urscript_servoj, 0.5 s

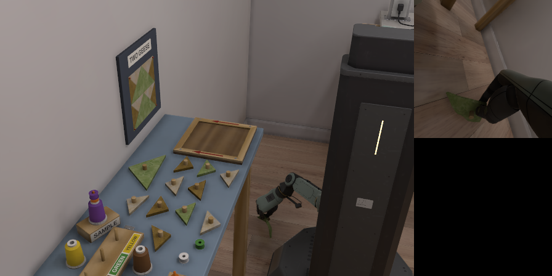R joints -39 7 70 37 -62 -107, 388 384 98, 32 15 -94, -57 82 -7, 0, tips 20 43 149, 22 66 151, 8 53 77, -14 51 69. Torso joints 122. Base. Camera -1349 119 1603, 81 26 -52, 31 -95 -1
servoj([-0.6830, 0.1271, 1.2282, 0.6460, -1.0771, -1.8613])
rq_move(255)
set_thumb([0.020, 0.043, 0.149])
set_index([0.022, 0.066, 0.151])
set_middle([0.008, 0.053, 0.077])
set_ring([-0.014, 0.051, 0.069])
set_torso([0.122])
set_base([0.000, 0.000, 0.0000])

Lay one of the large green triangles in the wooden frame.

servoj([-0.6832, 0.1247, 1.2406, 0.6422, -1.0851, -1.8535])
set_thumb([0.021, 0.051, 0.147])
set_index([0.023, 0.058, 0.148])
set_middle([0.008, 0.053, 0.076])
set_ring([-0.014, 0.051, 0.068])
set_base([0.000, 0.000, 0.0002])
